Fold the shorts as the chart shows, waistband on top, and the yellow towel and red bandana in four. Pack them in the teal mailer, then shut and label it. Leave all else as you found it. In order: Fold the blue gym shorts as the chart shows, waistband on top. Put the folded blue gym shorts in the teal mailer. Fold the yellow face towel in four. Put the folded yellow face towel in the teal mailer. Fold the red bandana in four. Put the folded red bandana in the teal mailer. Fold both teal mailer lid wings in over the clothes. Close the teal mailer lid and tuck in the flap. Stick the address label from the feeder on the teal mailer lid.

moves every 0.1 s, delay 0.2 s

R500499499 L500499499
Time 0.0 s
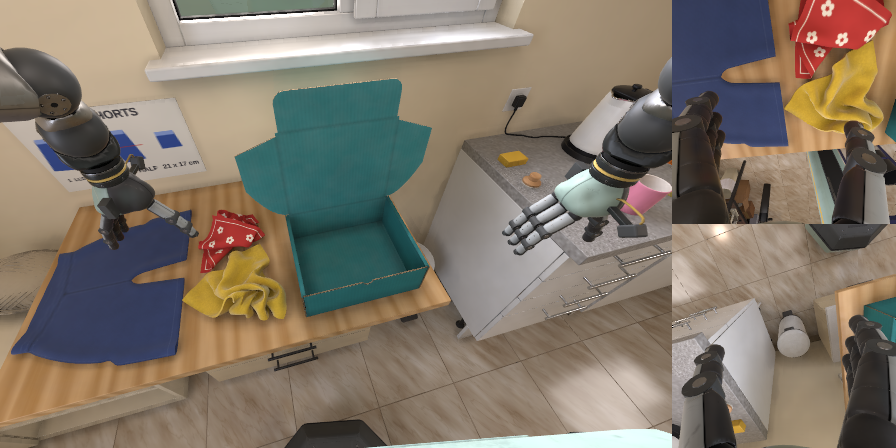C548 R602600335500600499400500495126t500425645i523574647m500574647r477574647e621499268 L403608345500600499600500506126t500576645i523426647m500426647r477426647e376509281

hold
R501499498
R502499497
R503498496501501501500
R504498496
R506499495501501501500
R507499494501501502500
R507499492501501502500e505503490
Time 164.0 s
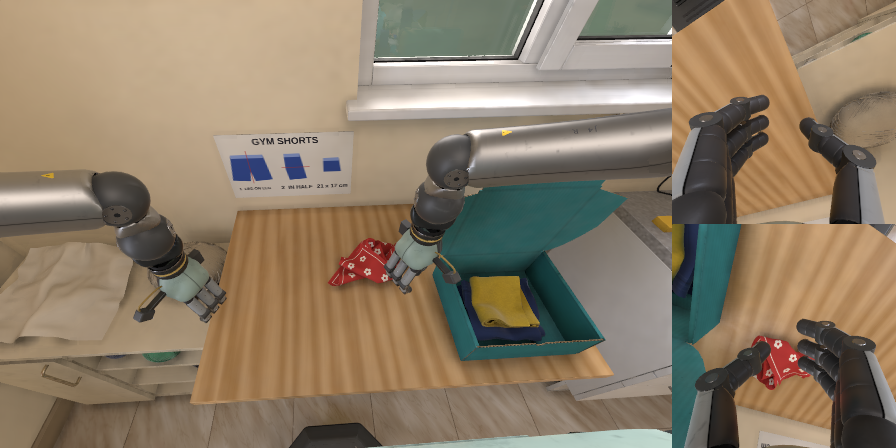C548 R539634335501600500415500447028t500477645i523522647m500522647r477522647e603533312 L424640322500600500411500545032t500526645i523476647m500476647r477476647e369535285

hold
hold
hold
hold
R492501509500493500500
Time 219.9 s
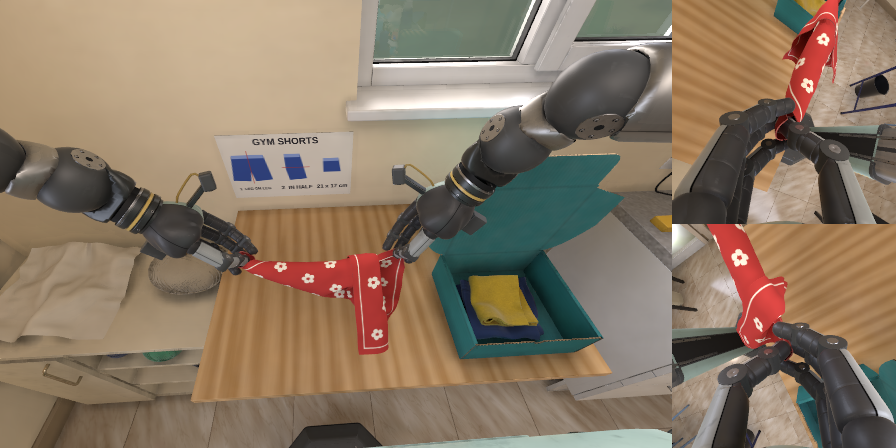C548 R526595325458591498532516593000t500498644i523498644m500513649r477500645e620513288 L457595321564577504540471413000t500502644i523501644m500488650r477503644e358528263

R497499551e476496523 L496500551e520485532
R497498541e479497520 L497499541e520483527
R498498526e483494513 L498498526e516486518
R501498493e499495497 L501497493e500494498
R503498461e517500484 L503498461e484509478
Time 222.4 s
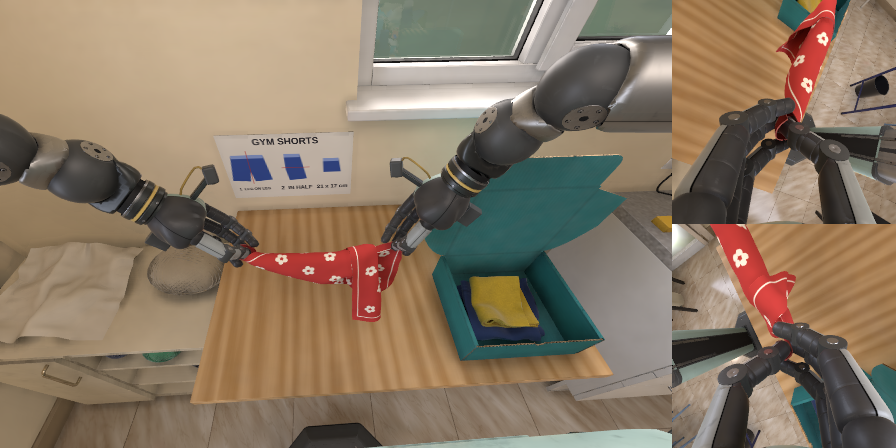C548 R526595328458591497532517593000t500498644i523498644m500513649r477500645e618511288 L457595324564577504540471413000t500502644i523501644m500488650r477503644e360527265

hold
hold
hold
hold
hold
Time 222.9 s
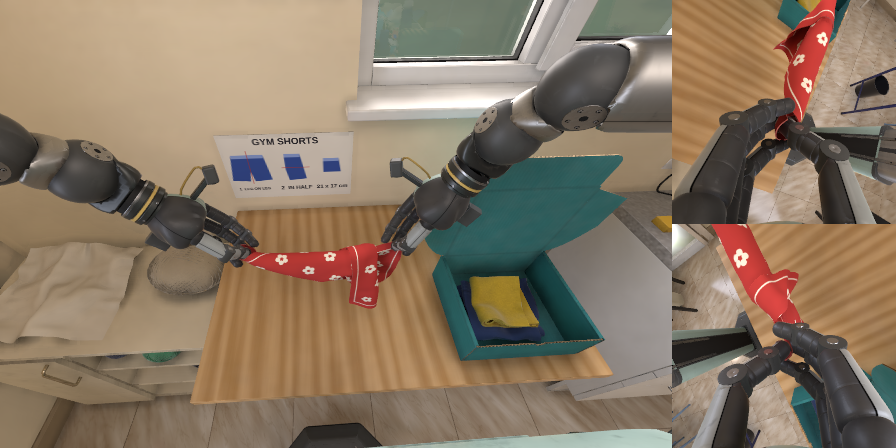C548 R526595328458591497532517593000t500498644i523498644m500513649r477500645e618511288 L457595324564577504540471413000t500502644i523501644m500488650r477503644e360527265

hold
hold
hold
hold
hold
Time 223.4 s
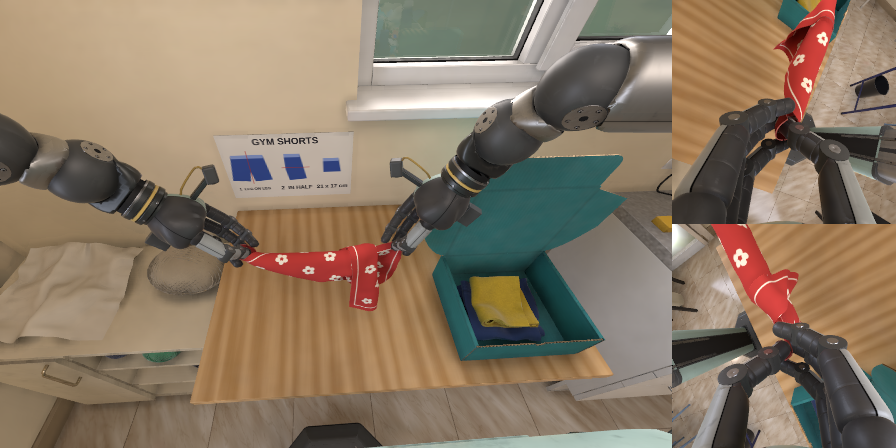C548 R526595328458591497532517593000t500498644i523498644m500513649r477500645e618511288 L457595324564577504540471413000t500502644i523501644m500488650r477503644e360527265

hold
hold
hold
hold
hold
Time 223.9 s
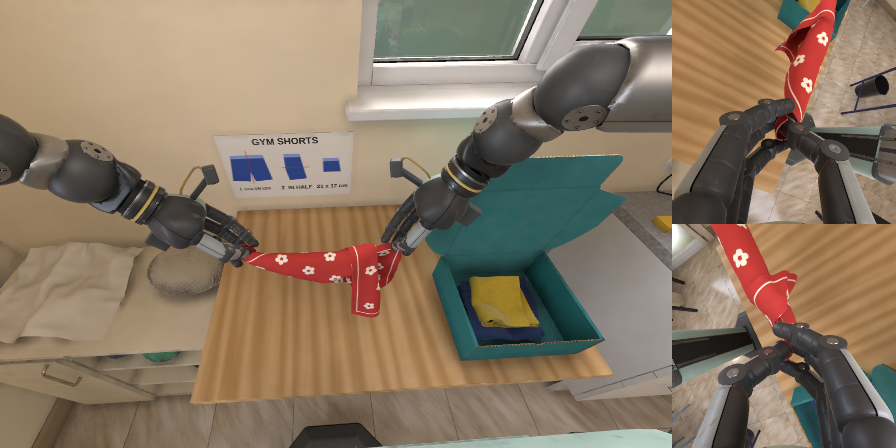C548 R526595328458591497532517593000t500498644i523498644m500513649r477500645e618511288 L457595324564577504540471413000t500502644i523501644m500488650r477503644e360527265

hold
hold
hold
hold
hold
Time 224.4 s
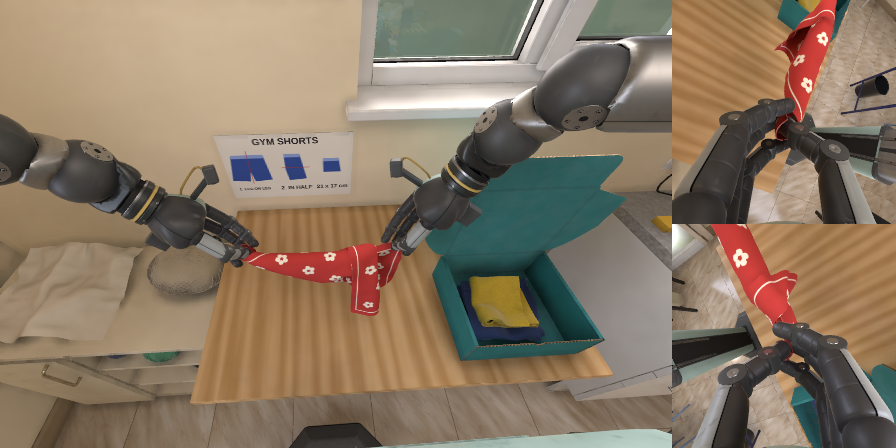C548 R526595328458591497532517593000t500498644i523498644m500513649r477500645e618511288 L457595324564577504540471413000t500502644i523501644m500488650r477503644e360527265

R497510499499503505500 L500488500501500499500
R494521499498507510500 L501477501501501498500
R492525499498508512500 L503474502501501499500
R491524500498508512500e513534502 L504475501501501499500
R490523500497508512500e511534502 L504476501501502499500
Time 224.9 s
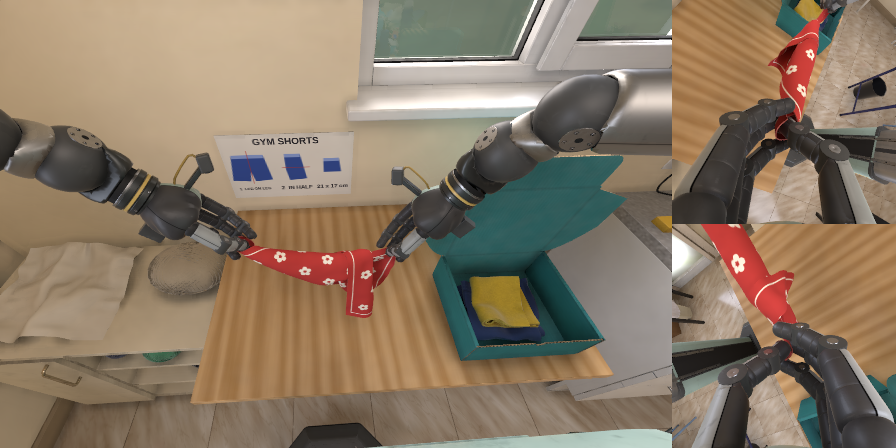C548 R524601328450586499536522591000t500498644i523498644m500513649r477500645e621516288 L457589325565576504539471413000t500502644i523501644m500488650r477503644e360527263

R488521500497507511500e507529503 L504478500501502498500
R485521502498507511500e504525505 L506479500502501498500
R482520503499507512500e501523506 L507479499502501498500
R480519504498506512500 L509481498501501498500
R478519506498506512500 L511481499501501497500
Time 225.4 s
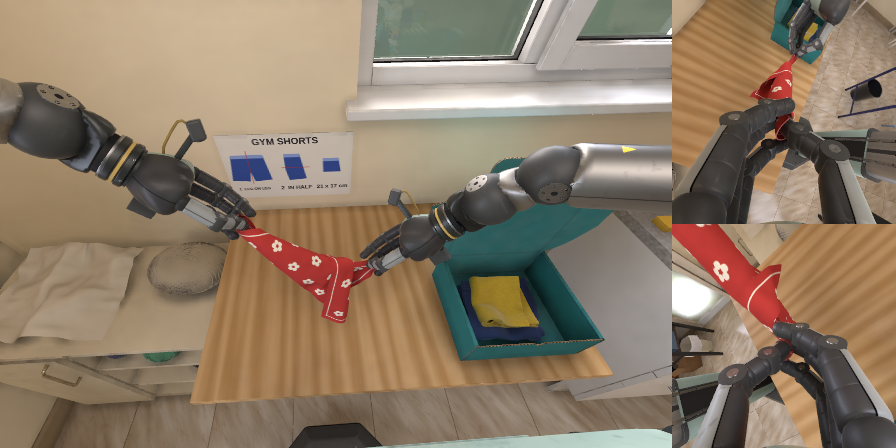C548 R516614330432574503542535584000t500498644i523498644m500513649r477500645e626532290 L460577326567574504536472411000t500502644i523501644m500488650r477503644e360524263

R477516508499507512500 L512483499501501497500
R476514507499507512500 L512485498501502498500
R476511508500506512500 L513488496502502497500
R476510508501506512500 L513490496502501496500
R475508509502506512500 L513491495502501496500
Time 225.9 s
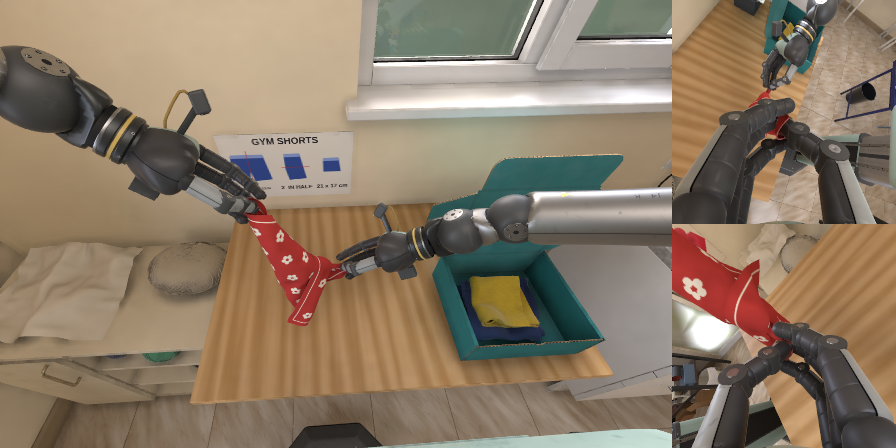C548 R503623334419557510543547577000t500498644i523498644m500513649r477500645e623544296 L466568326570571504533473410000t500502644i523501644m500488650r477503644e362521264

R476506509503505511500e486521514 L513493495502501497500
R485503505502503507500 L509496496501501498500
hold
hold
R500499498
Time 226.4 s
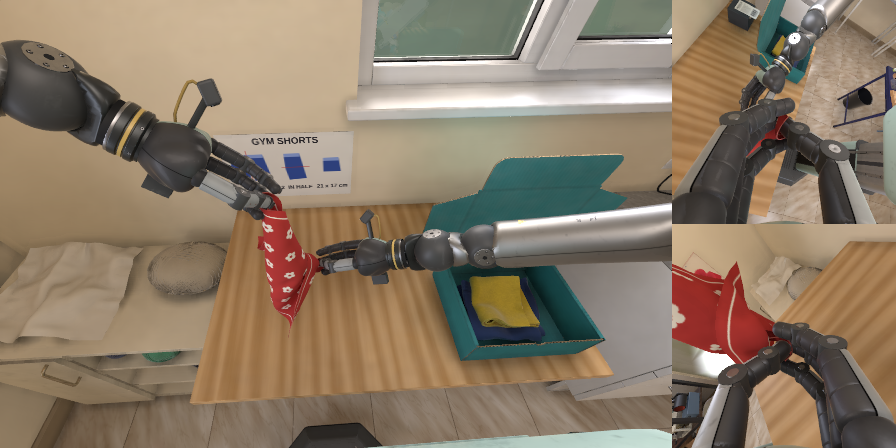C548 R493626339411543518541552575000t500498644i523498644m500513649r477500645e618555302 L472564324574567505530473408000t500502644i523501644m500488650r477503644e362521265

hold
L500499499
hold
R499500499
hold
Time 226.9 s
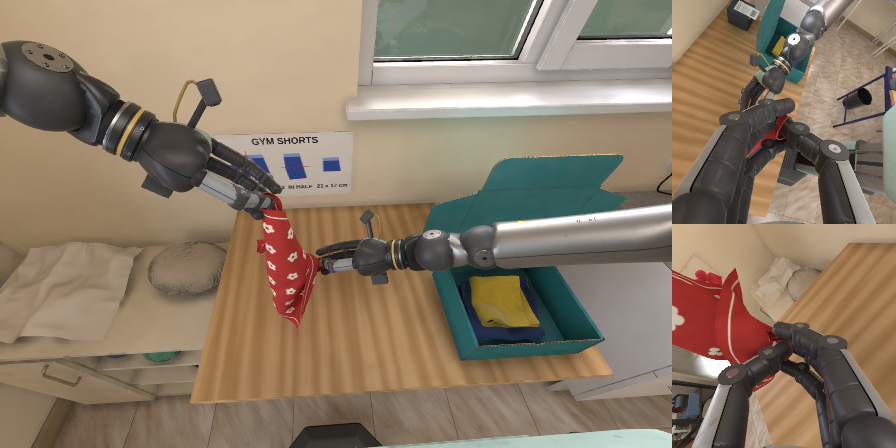C548 R493626339411543518541552575000t500498644i523498644m500513649r477500645e617555302 L472564324574567504529473408000t500502644i523501644m500488650r477503644e362521265

R500499499
hold
hold
hold
hold
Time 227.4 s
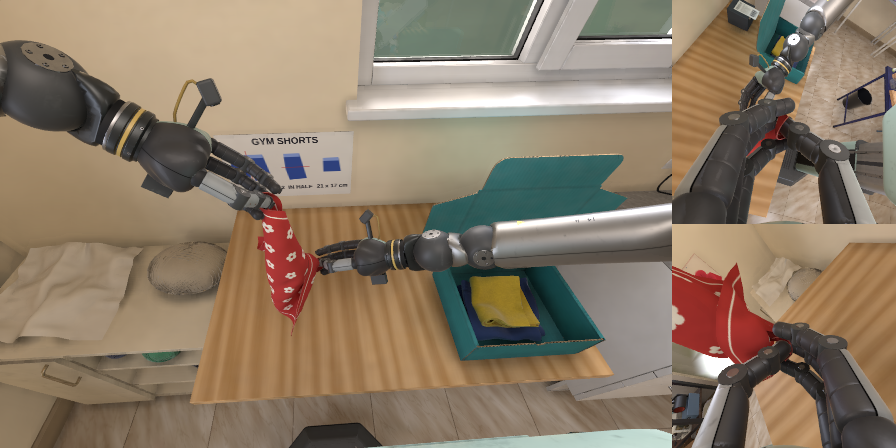C548 R492626339411543518540552575000t500498644i523498644m500513649r477500645e617555303 L472564324574567504529473408000t500502644i523501644m500488650r477503644e362521265

hold
hold
hold
hold
hold
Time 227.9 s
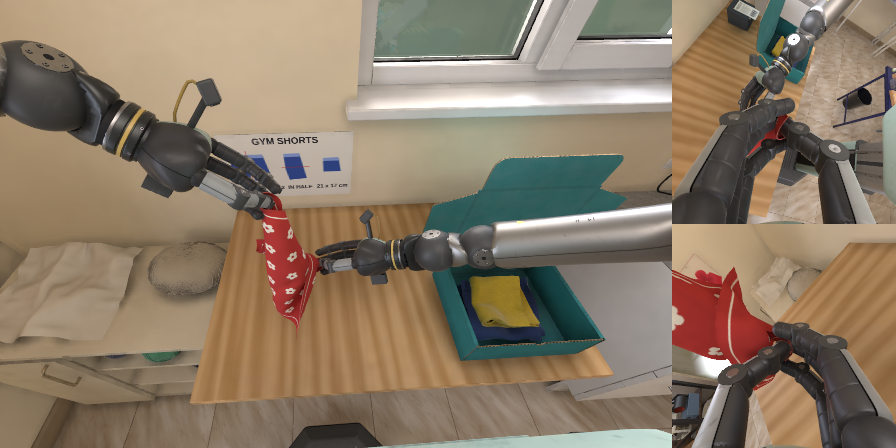C548 R492626339411543518541552575000t500498644i523498644m500513649r477500645e617555302 L472564324574567504529473408000t500502644i523501644m500488650r477503644e362521265

hold
hold
hold
hold
hold
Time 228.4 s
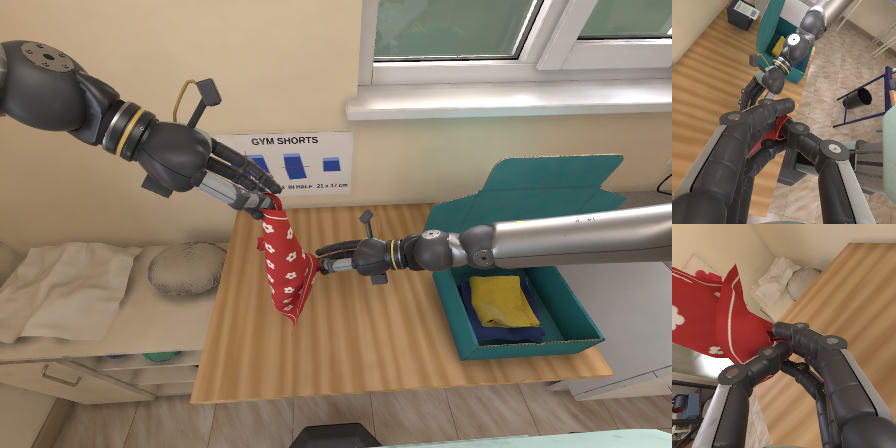C548 R492626339411543518541552575000t500498644i523498644m500513649r477500645e617555302 L472564324574567504529473408000t500502644i523501644m500488650r477503644e362521265

hold
hold
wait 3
Rt500506497i500501500m500488496
Rt500498499i500507501m500493497r500506501
Rt500489501i500514502m500500498r500513502
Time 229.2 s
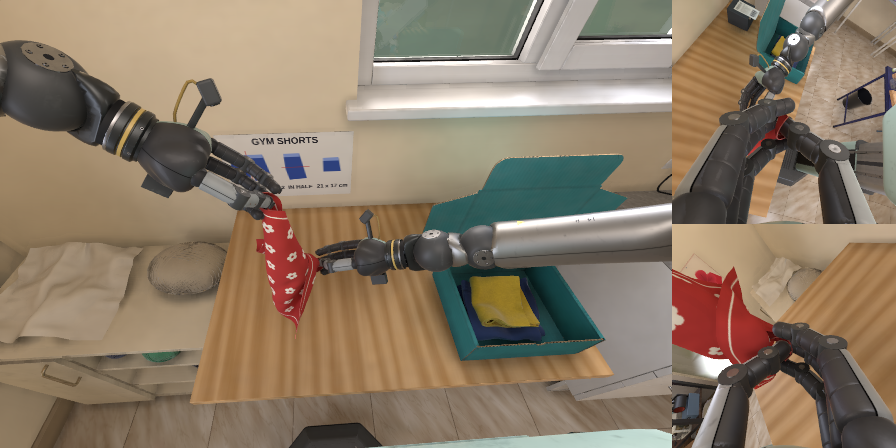C548 R492626339411543518541552575000t500498644i523498644m500513649r477500645e617555302 L472564324574567504529473408000t500502644i523501644m500488650r477503644e362521265

Rt500486501i500516502m500503498r500515502
Rt500486501m500504498
Rt500491501
Rt500496500
Rt500499500
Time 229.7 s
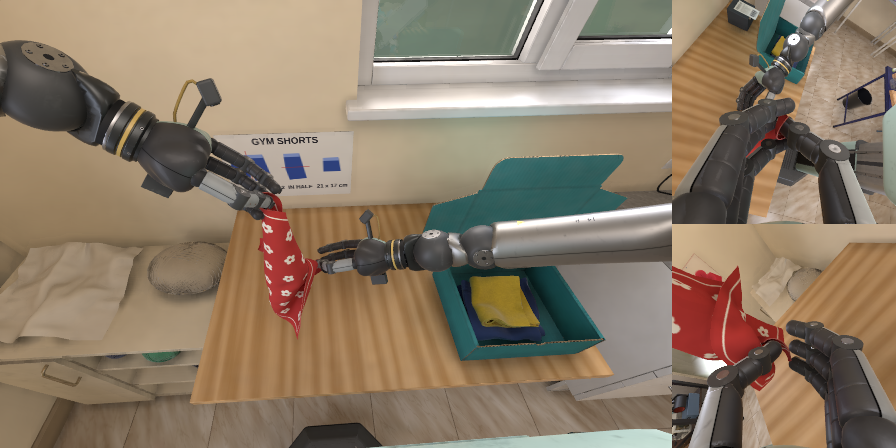C548 R492626339411543518541552575010t500486644i523513646m500514647r477513647e617555302 L472564324574567504529473408000t500502644i523501644m500488650r477503644e362521265

Rt500497500i500503500m500503500r500503500
Rt500494500i500506500m500506500r500507500
Rt500493500i500507500m500507500r500507500
hold
Rr500503500
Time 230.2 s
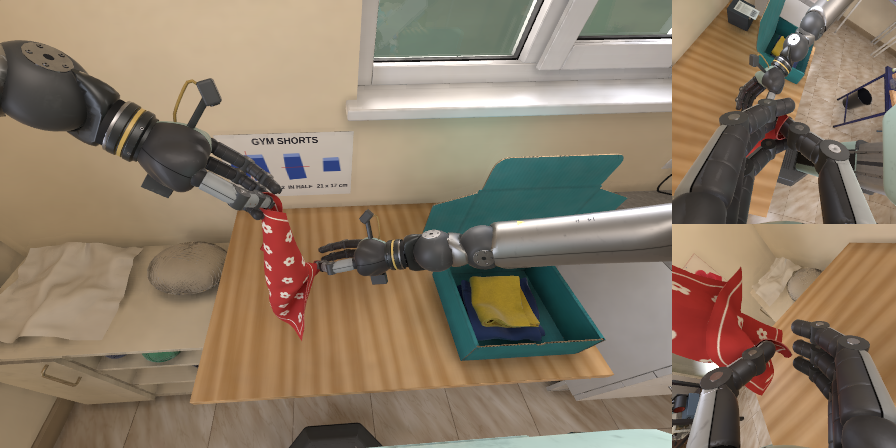C548 R492626339411543518541552575019t500481645i523518646m500518646r477517647e617555302 L472564324574567504529473408000t500502644i523501644m500488650r477503644e362521265

hold
R505498498498502501500t500497500i500503500m500502500r500503500
R515496495492504502500t500496500i500504500m500504500r500504500
R524494492488505503500t500497500i500503500m500503500r500503500 L500499498494494500500
R530493490487506503500t500495500i500505500m500505500r500505500 L500499498481482500500e502496501
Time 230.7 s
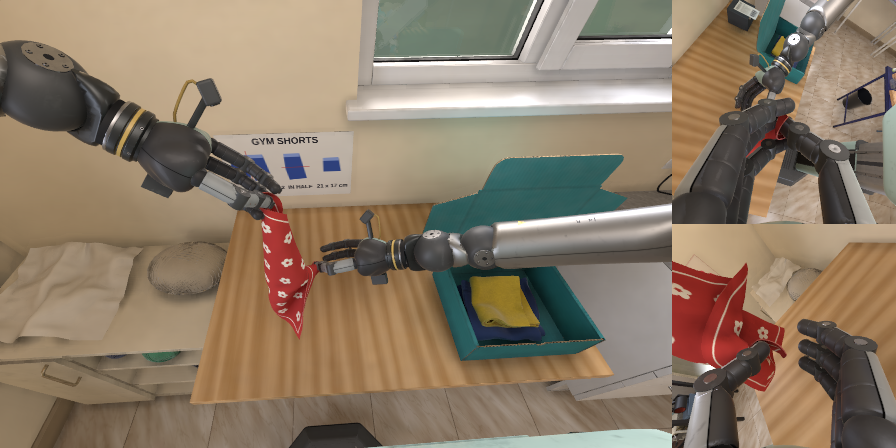C548 R493626339411542519541553574030t500475645i523523647m500523646r477523647e618555302 L472564324574567504529473408000t500502644i523501644m500488650r477503644e362521265

R530495488482509503500t500495500i500505500m500505500r500505500 L500499499471472500500
R523497488470514506500 L499499500467469499500
R516500488461518508500 L497500501466468499500
R513501488459519508500e510501484 L496500502467469499500
R511500488458519509500e507500487 L496499502467469499500
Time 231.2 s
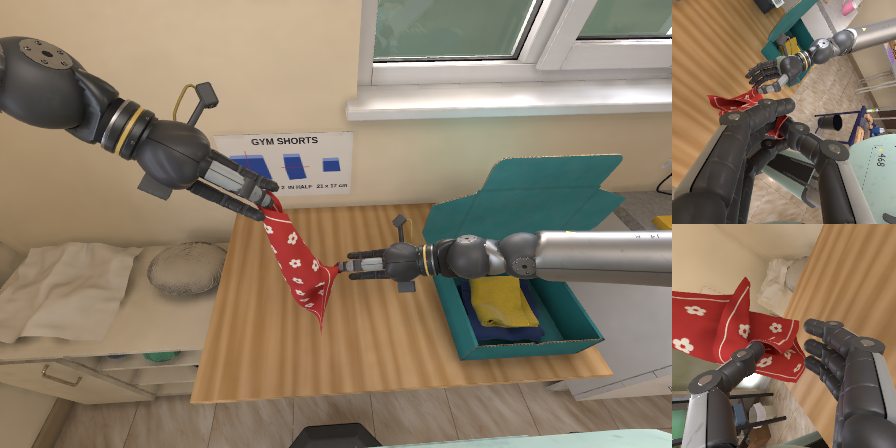C548 R507623334411542519546578542043t500469645i523530647m500530646r477530647e629554288 L472564324573568505558443441000t500502644i523501644m500488650r477503644e362520266

R509500488458520509500 L497499501467469499500
R508501488459519508500 L497499500467468499500
R507500489462518508500 L497500499468467500500e502499502
R505500491465517507500 L497499500469468500500
R504501492465516507500 L497500500469467499500
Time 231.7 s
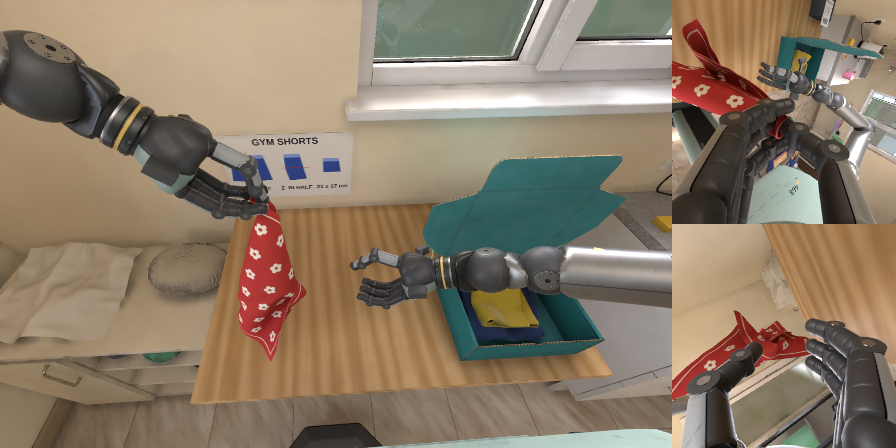C548 R513625327411542519532585458045t500468645i523531647m500531646r477531647e634556279 L470565326571571505568431524000t500502644i523501644m500488650r477503644e362521267

R503501492465516508500e502499496 L497500500469467499500
R503501492465516507500 L497501500468467499500
R502500493465516507500 L497500500468467499500
R502501493464517507500 L497500500468467499500e502498503
R501501495471514506500 L498499500475474499500
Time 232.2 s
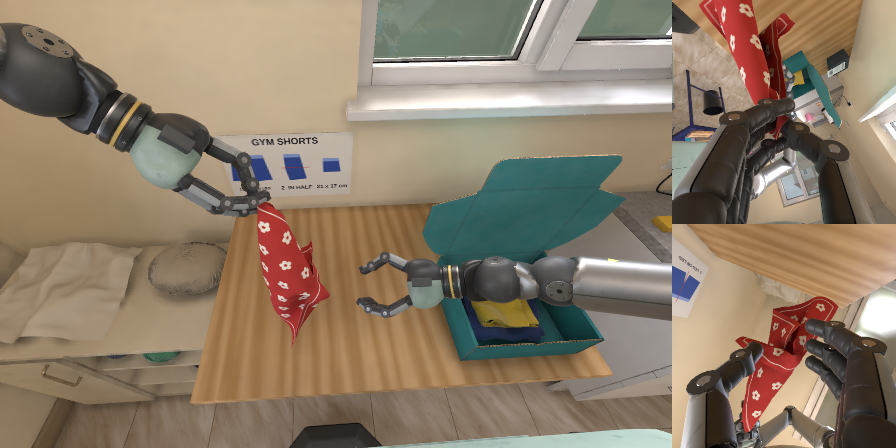C548 R515625323411542519500540408045t500468645i523531647m500531646r477531647e636556275 L468565326568573505529467590000t500502644i523501644m500488650r477503644e363521268

R501500497485507503500 L499499499487486500500
hold
hold
hold
hold
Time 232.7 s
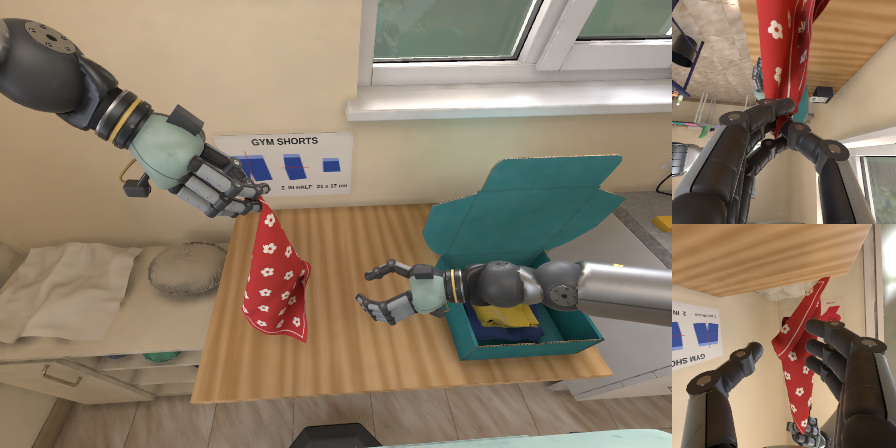C548 R516626321411542519479499402045t500468645i523531647m500531646r477531647e637557273 L467565327567575504493501600000t500502644i523501644m500488650r477503644e363521269

hold
hold
hold
hold
hold
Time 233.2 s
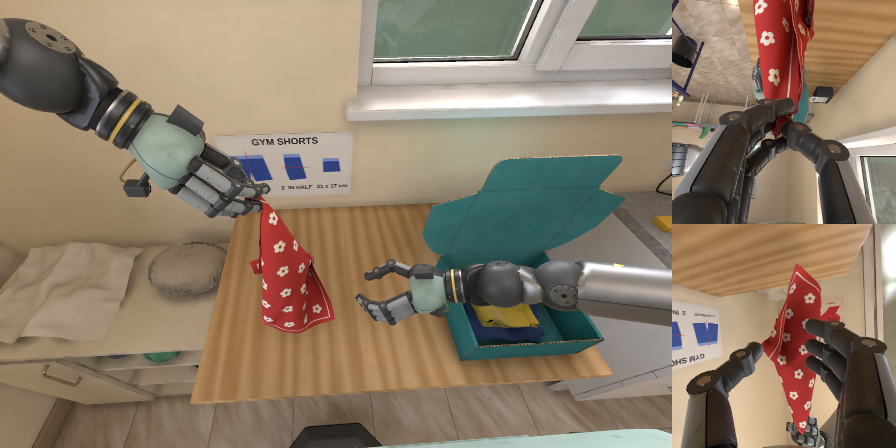C548 R516626321411542519479500402045t500468645i523531647m500531646r477531647e637557273 L467565327566575504493501600000t500502644i523501644m500488650r477503644e363521269

hold
hold
hold
hold
hold
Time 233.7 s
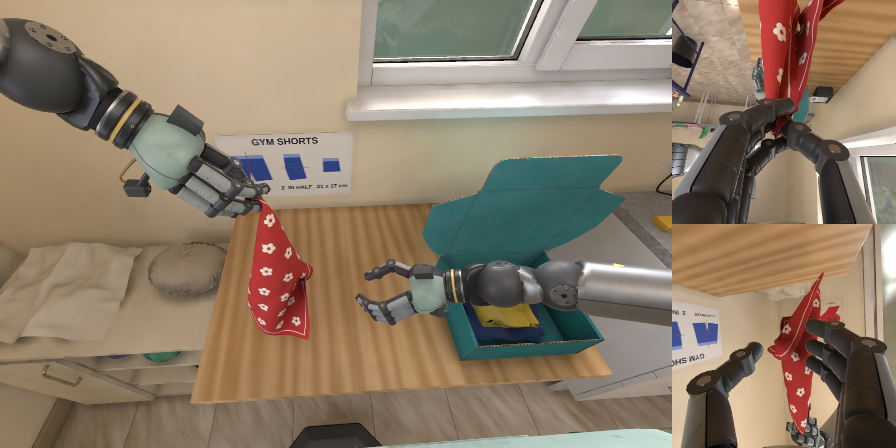C548 R516626321411542519480500402045t500468645i523531647m500531646r477531647e637557273 L467565327566575504493501600000t500502644i523501644m500488650r477503644e363521269

hold
hold
hold
hold
hold
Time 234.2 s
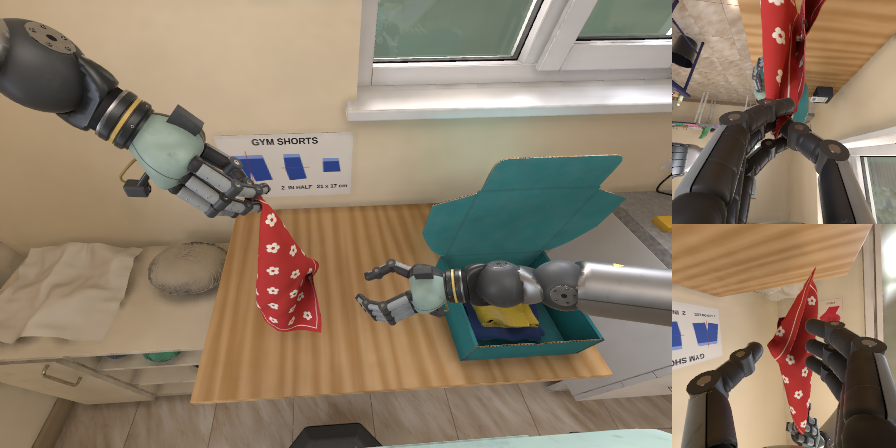C548 R516626321411542518480500402045t500468645i523531647m500531646r477531647e637557273 L467565327566575504493501600000t500502644i523501644m500488650r477503644e363521269

hold
hold
hold
hold
hold
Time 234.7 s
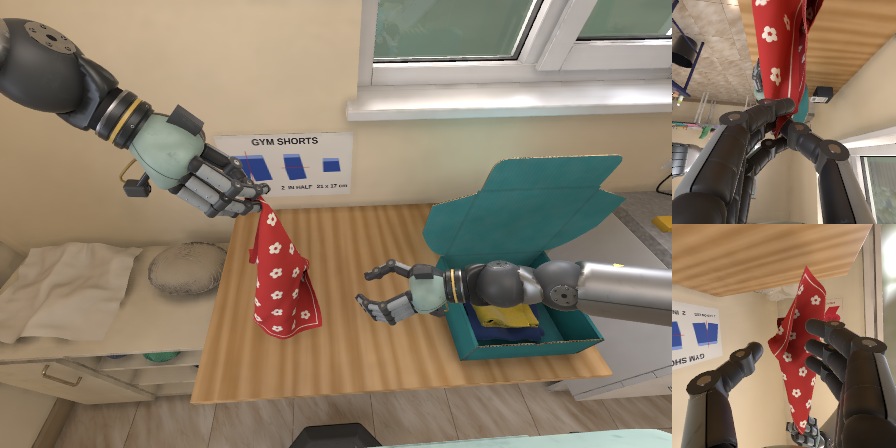C548 R516626321411542519480500402045t500468645i523531647m500531646r477531647e637557273 L467565327566575504493501600000t500502644i523501644m500488650r477503644e363521269

hold
hold
hold
hold
hold
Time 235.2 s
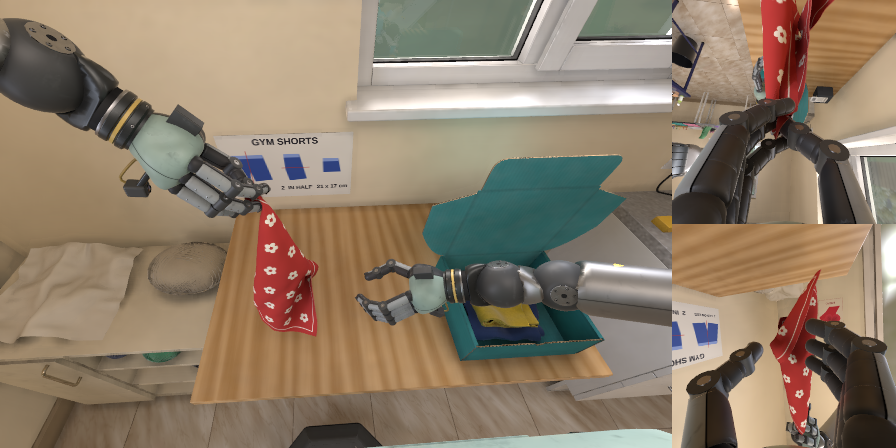C548 R516626321411542519480500402045t500468645i523531647m500531646r477531647e637557273 L467565327567575504493501600000t500502644i523501644m500488650r477503644e363521269

hold
hold
hold
hold
hold
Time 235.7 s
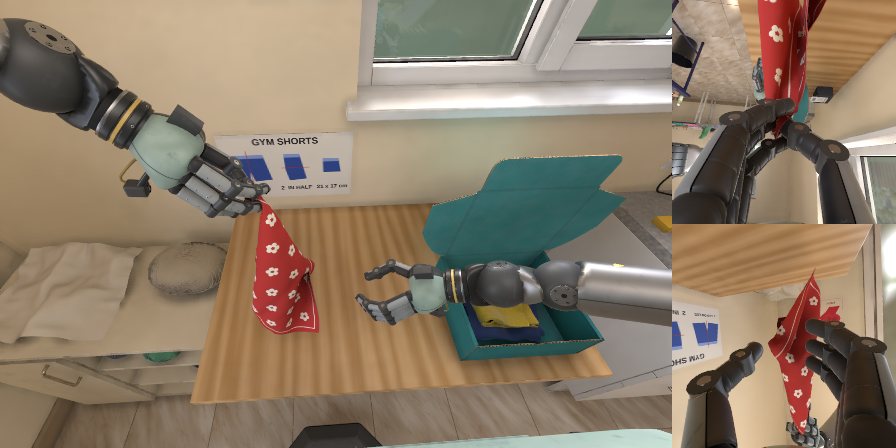C548 R516626321411542519480500402045t500468645i523531647m500531646r477531647e637557273 L467565327566575504493501600000t500502644i523501644m500488650r477503644e363521269

hold
hold
hold
hold
hold
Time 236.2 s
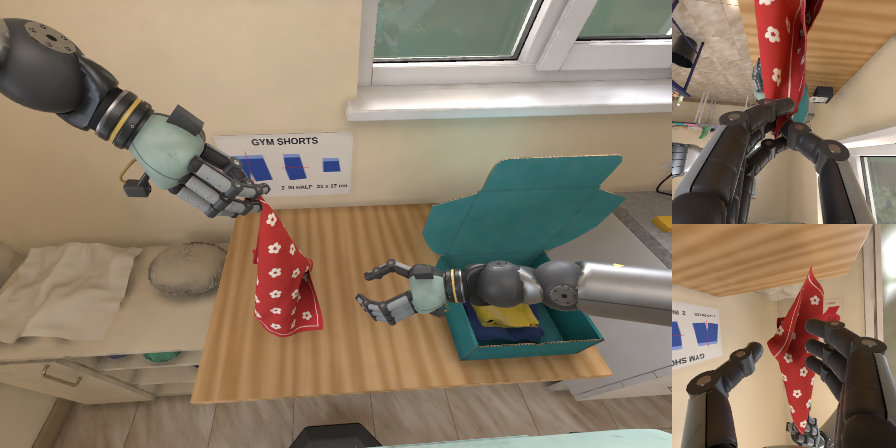C548 R516626321411542519480500402045t500468645i523531647m500531646r477531647e637557273 L467565327566575504493501600000t500502644i523501644m500488650r477503644e363521269

hold
hold
hold
hold
hold
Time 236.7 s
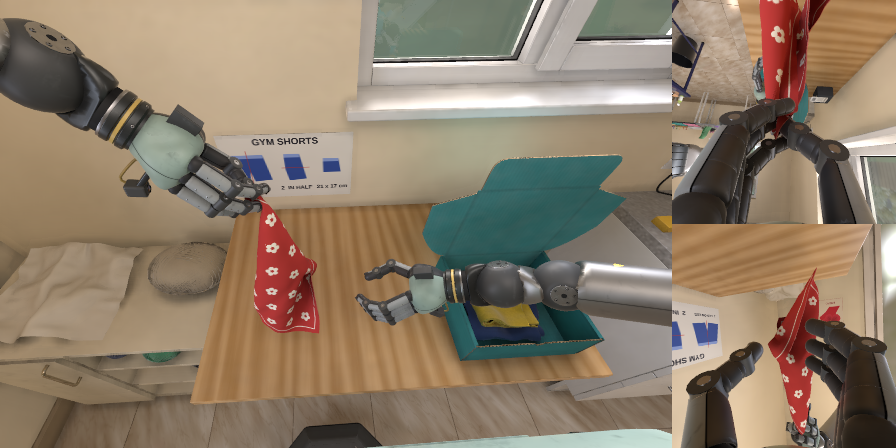C548 R516626321411542519480500402045t500468645i523531647m500531646r477531647e637557273 L467565327566575504493501600000t500502644i523501644m500488650r477503644e363521269

hold
hold
hold
hold
hold
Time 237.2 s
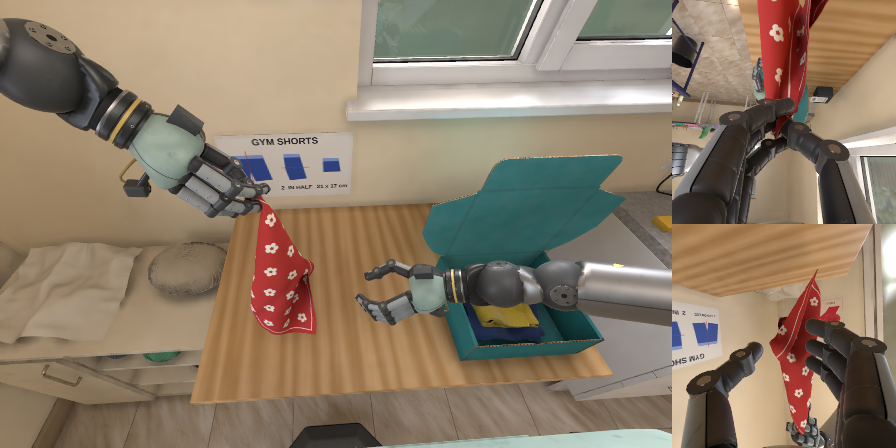C548 R516626321411542518480500402045t500468645i523531647m500531646r477531647e637557273 L467565327566575504493501600000t500502644i523501644m500488650r477503644e363521269

hold
hold
hold
hold
hold
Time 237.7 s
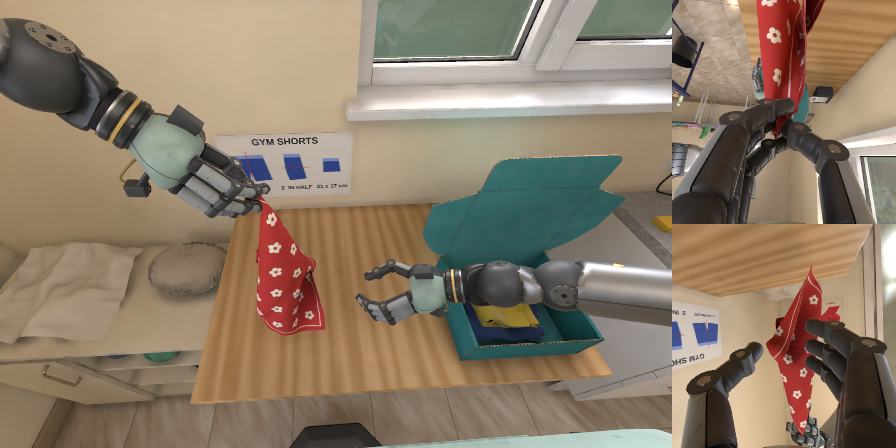C548 R516626321411542518480500402045t500468645i523531647m500531646r477531647e637557273 L467565327566575504493501600000t500502644i523501644m500488650r477503644e363521269

hold
hold
hold
hold
hold
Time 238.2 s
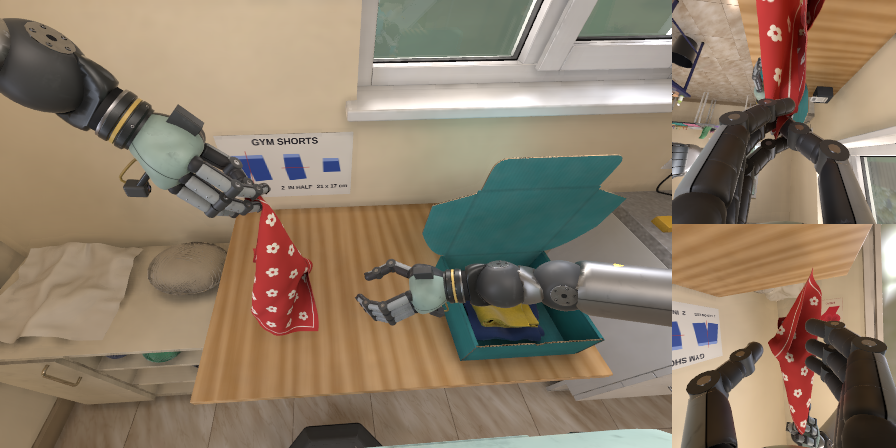C548 R516626321411542519480500402045t500468645i523531647m500531646r477531647e637557273 L467565327566575504493501600000t500502644i523501644m500488650r477503644e363521269

hold
hold
hold
hold
hold
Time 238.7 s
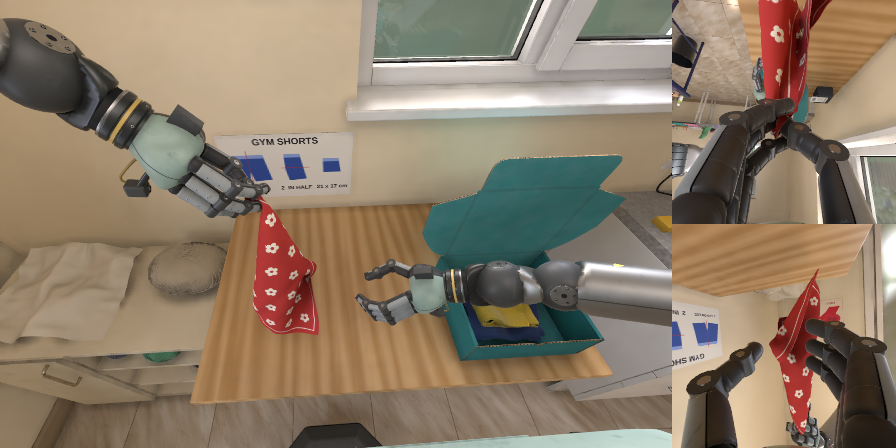C548 R516626321411542519480500402045t500468645i523531647m500531646r477531647e637557273 L467565327566575504493501600000t500502644i523501644m500488650r477503644e363521269

hold
hold
hold
hold
hold
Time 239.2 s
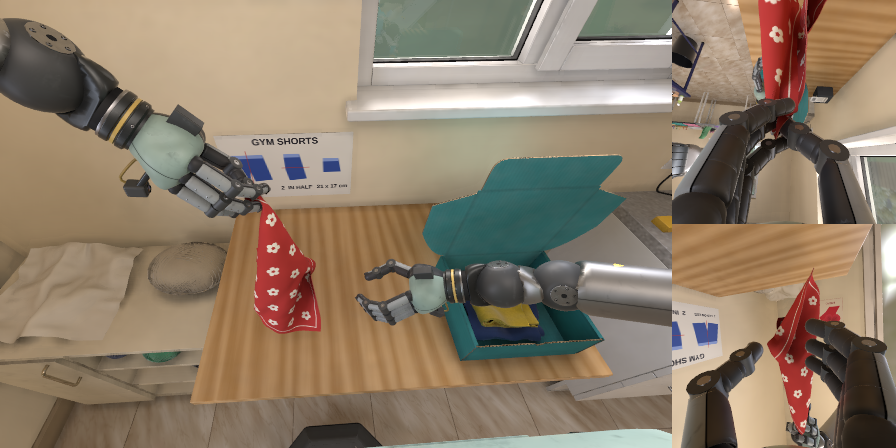C548 R516626321411542519480500402045t500468645i523531647m500531646r477531647e637557273 L467565327566575504493501600000t500502644i523501644m500488650r477503644e363521269

hold
hold
hold
hold
hold
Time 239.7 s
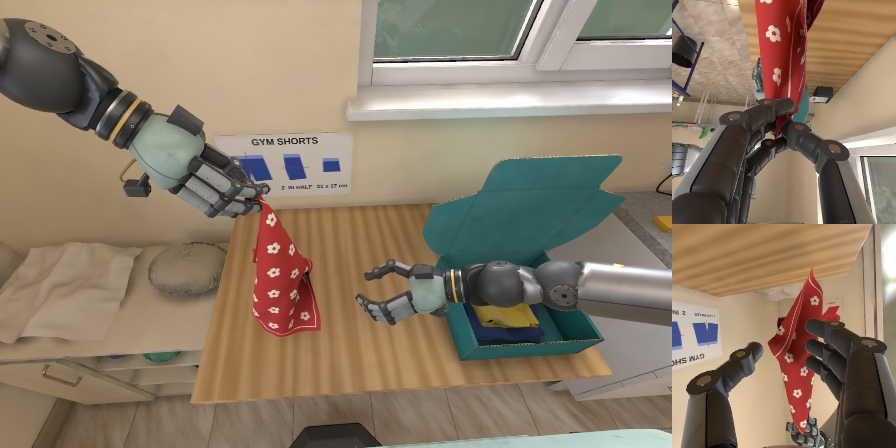C548 R516626321411542519480500402045t500468645i523531647m500531646r477531647e637557273 L467565327566575504493501600000t500502644i523501644m500488650r477503644e363521269

hold
hold
hold
hold
hold
